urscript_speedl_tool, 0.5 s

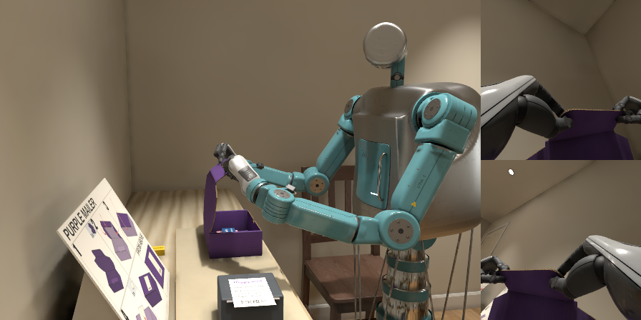R -62 200 1312, -18 23 -96, -43 -89 -13, 0, tips 17 40 124, 17 51 126, 6 45 63. L -36 200 1143, -46 23 86, 46 89 1, 0, tips 17 -40 124, 17 -51 126, 7 -45 63. Base. Camera 456, 0 15 99, 100 0 0

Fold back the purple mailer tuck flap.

speedl(in_tool([-0.006, -0.045, 0.005, -0.06, -0.01, -0.12]), a=5) # right
rq_move(255) # right
set_thumb([0.000, 0.000, 0.000]) # right
set_index([0.000, 0.000, 0.000]) # right
set_middle([0.000, 0.000, 0.000]) # right
speedl(in_tool([-0.005, 0.046, 0.005, 0.06, -0.01, 0.13]), a=5) # left
rq_move(255) # left
set_thumb([0.000, 0.000, 0.000]) # left
set_index([0.000, 0.000, 0.000]) # left
set_middle([0.000, 0.000, 0.000]) # left
set_base([0.000, 0.000, 0.000])
